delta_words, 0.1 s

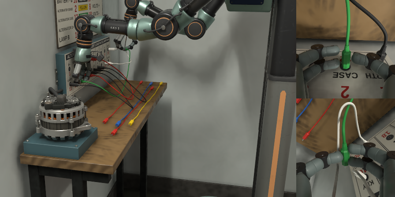R -111 301 1758, -18 98 5, -79 -12 -60, 6, tips 0 -12 130, 12 11 131, -12 11 131. L -264 371 1390, -14 99 4, -23 0 -97, 17, tips 0 18 130, 12 -17 130, -12 -17 130. Base. Camera 501, 0 30 95, 100 -1 0

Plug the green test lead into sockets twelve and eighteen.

R up 4 away 6 tipnear 1 cw 4 tipleft 1 close 6t500517488i500485491m500485491 L right 0 close 1t500500499i500500500m500500500 B500500500
